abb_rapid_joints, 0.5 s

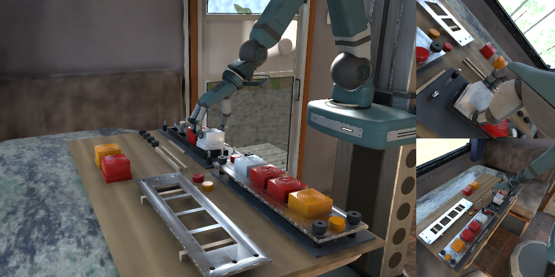R joints 4 10 135 -5 -5, 516 -18 393, 6 -6 -100, 100 0 6, 50, tips 15 14 125, 24 79 125, 6 79 125. Torso joints 488. Base. Camera 941 862 681, -41 -86 -30, -90 43 0
MoveAbsJ [3.8,10.1,134.7,-5.4,-4.9], vmax, fine, tool0;
g_MoveTo 50.5;
Set_thumb [14.9,13.5,124.5];
Set_index [23.9,78.9,124.9];
Set_middle [6.5,79.0,125.2];
Set_torso [487.5];
Set_base [0.0,0.0,0.0];

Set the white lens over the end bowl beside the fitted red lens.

MoveAbsJ [3.4,12.9,131.8,-1.8,-4.9], vmax, fine, tool0;
g_MoveTo 36.0;
Set_thumb [16.0,19.5,123.5];
Set_index [23.7,76.2,124.6];
Set_middle [6.3,76.8,125.5];
Set_base [0.1,0.0,0.0];
